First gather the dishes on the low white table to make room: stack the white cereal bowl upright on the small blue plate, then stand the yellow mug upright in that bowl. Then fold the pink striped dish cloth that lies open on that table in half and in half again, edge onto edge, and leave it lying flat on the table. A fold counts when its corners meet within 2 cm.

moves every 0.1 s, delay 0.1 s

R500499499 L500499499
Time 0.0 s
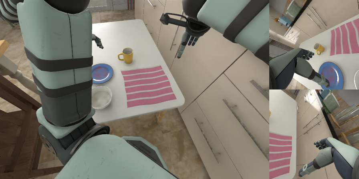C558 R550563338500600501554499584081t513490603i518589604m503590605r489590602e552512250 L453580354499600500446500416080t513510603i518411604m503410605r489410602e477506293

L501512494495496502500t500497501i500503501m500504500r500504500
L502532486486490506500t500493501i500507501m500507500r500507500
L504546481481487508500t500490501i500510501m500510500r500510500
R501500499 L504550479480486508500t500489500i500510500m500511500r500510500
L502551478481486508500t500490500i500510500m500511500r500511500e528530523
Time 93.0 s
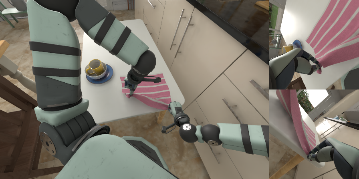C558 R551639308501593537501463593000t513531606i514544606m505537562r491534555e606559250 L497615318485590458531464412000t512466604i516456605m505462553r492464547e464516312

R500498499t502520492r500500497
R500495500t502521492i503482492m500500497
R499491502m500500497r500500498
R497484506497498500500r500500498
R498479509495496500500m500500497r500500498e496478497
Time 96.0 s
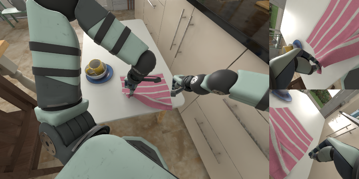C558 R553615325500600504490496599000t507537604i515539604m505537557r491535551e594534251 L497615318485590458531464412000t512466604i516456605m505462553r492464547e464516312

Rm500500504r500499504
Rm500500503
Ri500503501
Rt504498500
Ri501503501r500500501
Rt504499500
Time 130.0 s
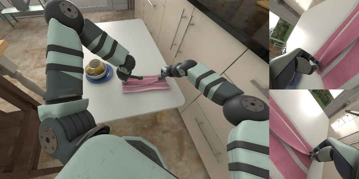C558 R548636362500600503486497599000t507535605i514541605m505537555r492535549e575568274 L486636353495600492515493401000t512466604i516456605m505462553r492464547e455533326

R500499502498500499500 L500500498502500501500t501502501i498498500m500501507r500502506
R500499502 L500499498502500500500t502507501i499493500m500501505r500500506
R500499502499500500500 L499499499502500500500t502505501i499495501r500501505
R500499502499500500500 Lt501506500i499494500m500500502
R499499502498500500500 L501499499502500500500t500502500i499498500
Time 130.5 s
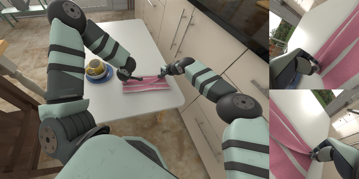C558 R549636363500600500486500599000t507535605i514541605m505537555r492535549e571568275 L486636353494600496515496401001t512471605i513451605m505463559r492465554e456533326

R499499502 Lt500504500i500496500m500500502
R499499502499500500500 L500499499502500500500t500501500i500498500m500500502
R500499502498500499500 L500499499502500501500t500504500i500495500
R500499501 Lt500501500i500499500
R500499501499500500500 L500499499502500500500t500504500i500496500
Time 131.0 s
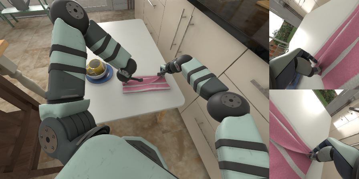C558 R548636365501600497486503599000t507535605i514541605m505537555r492535549e565569277 L486636353493600499515500401007t513475605i513446605m505463562r492466555e458533326

R500499501499500500500 L501499498t500507500i500494500
R499499500499500500500 L501502495t500509500i499491500
L500505494
L500504502
L499500510i500499500
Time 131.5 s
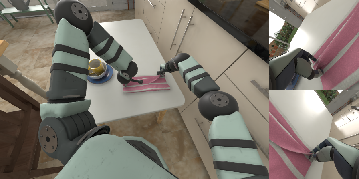C558 R548636366501600495486505599000t507535605i514541605m505537555r492535549e560570278 L486638352494600500515501401021t513484605i512437605m505463563r492466555e461534327

L498498514501500499500
L498497516
Rt506504499i501497499m500500502r500499502 L498494519501500498500
Ri500498499m500500505r500499504 L497492522501500497500
Rt505498500i499504501m500500505r500499506 L496494524501500497500
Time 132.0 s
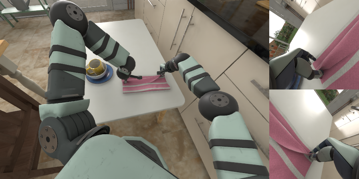C558 R548636366501600495486505599000t507535605i514541605m505537556r492535550e560570278 L486637360495600501515502401023t512485605i512436605m505463563r492466555e455535327

Rt506502500i500502501m500500505 L497498524501500497500
Rt507500500i499506501 L498506518
R501499500501500500500t507497500i499509500 L498510512501500499500
R501500506506499500500t505492499i498512498 L499498505
R499500512511497499500t502489499i499512498 L500484499
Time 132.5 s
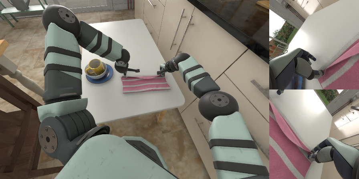C558 R548636367501600496486504599000t514532605i514548605m505537562r492534556e561570278 L484638372499600502516503401023t512485605i512436605m505463563r492466555e449538328

R499498514514497499500t499489500i499510500 L501477495
R500499514514498500500t498493500i500505501 L500477495
R500502510510498500500 L500479495e491492494
R500502506505499500500 L500482496e492493495
R500487501 L500486496
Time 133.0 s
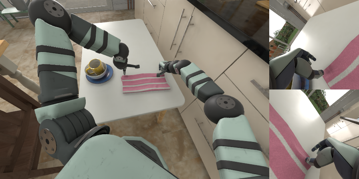C558 R548637375502598517481483597015t513520604i513559605m505537563r492534556e565574277 L484627370500600503516503401023t512485605i512436605m505463563r492466555e445532324

R500470496 L501488497
R501462494 L501489497
R501464494 L501491497
R500478496e503489498 L500495498
R500492497
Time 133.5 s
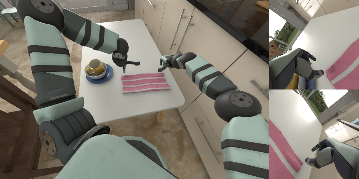C558 R548623374502598518481482597015t513520604i513559605m505537563r492534556e570564276 L484622369500600503516503401023t512485605i512436605m505463563r492466555e444529322

hold
hold
R502500491500490498500i500501500 L518499498500513500500t500499500i500501500
R504500483500481497500t500498500i500502500 L537500498500525500500
R506500480500478497500t499498500 L543500498500529500500t500495500i500504500m500500499
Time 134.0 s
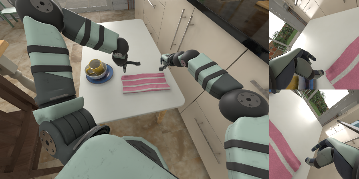C558 R549621371502598518471483594016t513520604i513559605m505537563r492534556e575562273 L490622369500600502502502400022t513485604i513436605m505463563r492466555e445530322

R504501479500478496500e520499491 L543500498500529499500t500499500i500501500m499500500
R503502480500478496500 L541500498500529499500m499500500
R504503480500477497500t500499500i500501500 L542501497500529500500t500501500i500499500m500500501
R505503480500477497500 L543502497501529500500i500501500
R504505480500477497500 L542505498500529499500i500501500
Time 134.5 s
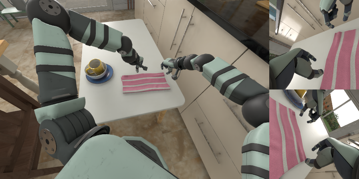C558 R550622362501598518437486576018t512518604i513561605m505537563r492534556e583561270 L511623368501600502454502411020t512483605i513438605m505464562r492466555e447532324

R504506481499476496500 L541506498500529499500
R504508481499476496500 L540507498500529499500
R504509480500476496500 L541508498500529500500
R504510480500475496500 L541509498501529500500
R504510481499475496500 L541509498501529499500
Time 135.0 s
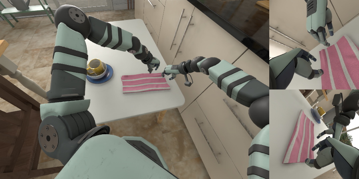C558 R552626352500598518409493540019t513518604i513562605m505537563r492534556e585559268 L534627368502600501414502449020t512483605i513438605m505464563r492466555e459539329

R503509482499477497500 L538509498500527499500
R502505489500486498500 L523505498500516500500
L507501498500505500500
L500498499
R500499498
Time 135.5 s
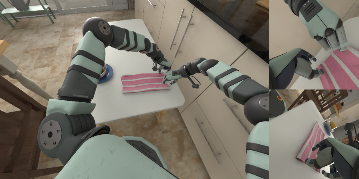C558 R553630345499598518400498509019t513518604i513562605m505537563r492534556e582559270 L549630367502600500401502484020t512483605i513438605m505464563r492466555e471546331

hold
hold
R496511503496498501500 L493512499500502499500
R492522506492496501500 L487523498500503499500
R492524505494497500500 L490525499500502500500
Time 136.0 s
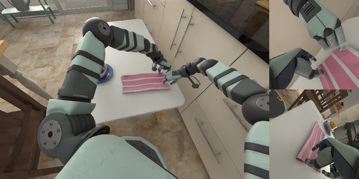C557 R553632346499599515400497509019t513518604i513562605m505537563r492534556e580562272 L548632367503600500401503485020t512483605i513438605m505464563r492466555e471548332

R497518501 L497519499
R500509498 L500510498
Lt500499500
Rt501505500i500496500m500500498r500500499
Rm500500497r500500497
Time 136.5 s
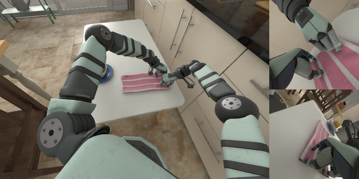C557 R551639348499599510400498506019t512518604i513562605m505537563r492534556e572571276 L546639368504600501401504487020t512484604i513438605m505464563r492466555e471552334

Ri500496500 Lt502498500
Rt501507499i500495499m500500497r500500498 Li500502500
R499504498t502514497i501489497r500500498 L499505499t501495500i500505500
R499503498t503521494i503482494m500500497r500500498 L499503499t501492500i500508500
R500502499t503519494i502484494r500500498 L499502499t501488500i501511500
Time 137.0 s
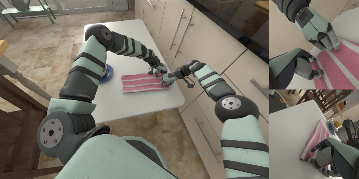C557 R552639347499599510400499506004t512527602i514551603m505537558r492534552e572570276 L546639367503600501401503487018t512483604i513441605m505464563r492466555e471551333

Rt502513496i501489496m500500497r500500498 Lt500489500i500506500
Rr500500498 Lt500496500i500505500
R500500498t502512496i502489496m500500498r500501498 Lt500496500
R500500498t502513495i502488495m500501498r500501498 L499502498500500500500t501496499i501506498m500500499
Rt502514495i502487495 Lt501487496i502514495m500500498r500500498
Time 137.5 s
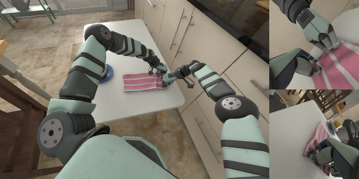C558 R551639347499600510400498506000t513534601i514546602m505537555r492534549e572571275 L546639367504600500401504487005t512474605i513449606m505464563r492466555e471551333

R500499499i502486494r500501499 Lt503480492i504520491m500500497
Rt503515494r500501499 L500500499i503516493m500500497r500500497
R501499498i503485494 Lt502484494m500500497
Lt502486494i502513494m500500497r500500498
Rt503516493i503484493 Lt502487495i502512495r500500498
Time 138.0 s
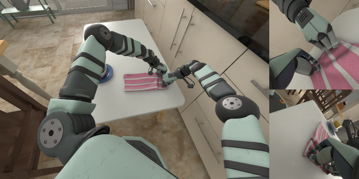C558 R551639347499600510400498506000t512534602i514546603m505538553r492536547e573570275 L546639367504600500401504487000t512469603i514456604m505463559r492466552e470551333

Rt503516494 Lt501491497i499508497m500500497r500500498
Rt502514495i502487495 L500499499t501495498i496504498r500500498
Rt502513495i502488495 Lt502497500i499503499m500500498r500500498
Rt502511496i502489496 Lt502498500i499502500m500499498r500499498
Rt501508497i501492497 Lt502499500i499501500m500499500r500499499
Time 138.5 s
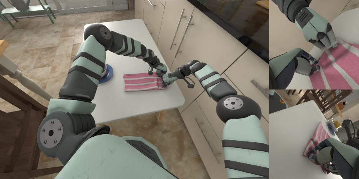C558 R551639347499600510400498506000t513534603i514546604m505538553r492536547e573570275 L546639367503600500401503487000t511468603i515456604m505463555r492466549e470551333

Rt501506498i500494498 Li499500500m500500502r500499501
Rt501504499i500496499 Lt502500500m500501503r500500502
Rt501503499i500497499 Li500499500m500501503r500500503
Rt501502500i500498500m500500501r500500501 Lm500500503r500501503
Rt501501500i500499500m500500502r500499502 Lt501500501
Rt501500500i500501500m500499503r500499503 Lt501501501m500500502r500500502
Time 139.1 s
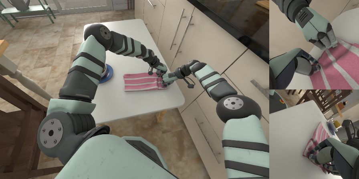C558 R551639347499600510400498506000t512533603i514546604m505538553r492536547e573570275 L546639367503600500401503487000t512469604i514455605m505464558r492465552e470551333

R499498499m500500502 Li500499501
R498493498t500494501i499505501m500500502r500499503 Lm500500501r500500501
R497488498t500487501i499511501m500500502r500499504 Lm500500501
R497490499500500499500t500484501i499514501m500498504r500499505 Lt501500500i500501500
R496494499m500498504 Lr500500501
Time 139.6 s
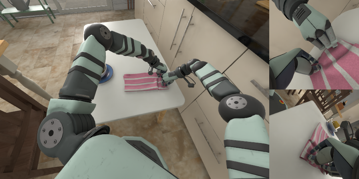C558 R551636347499600510400498506008t513525604i513554605m505537557r492534553e573567275 L546639367503600500401503487000t512469604i514455605m505463560r492466554e470551333

R496496499500499500500m500499503
R496496499500499500500t500497500m500501503
R496497498500499499500
R497497498
R498498499
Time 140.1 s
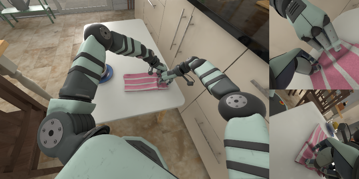C558 R548634347500600509400500505020t513516605i513562606m505536562r492534555e572566275 L546639367503600500401503487000t512469604i514455605m505463561r492466554e470551333

Lm500500501
hold
hold
R502506499
R503512499
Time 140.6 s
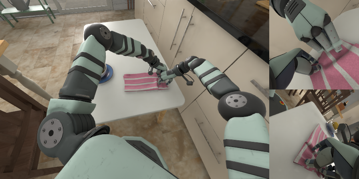C558 R548634347500600510400500505021t513516605i513562606m505536562r492534555e571566275 L546639367503600500401503487000t512469604i514455605m505464562r492466554e470551333

R502514498
R501511498
R500506499
hold
R500504498
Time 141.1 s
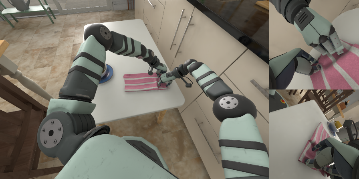C558 R549639348500600510400500505021t513516604i513562606m505536562r492534555e570570276 L546639367503600500401503487000t513470604i514455605m505464562r492466554e471551333

hold
Ri500501499
Rt500502500i500497499
R500503498500500500500t500506500i500494500
R501502498500500499500t500509500i500490500
Rt500512500i501490500
R501502498t500504499i500496499
R502502498t501512497i502488497m500500498r500500498
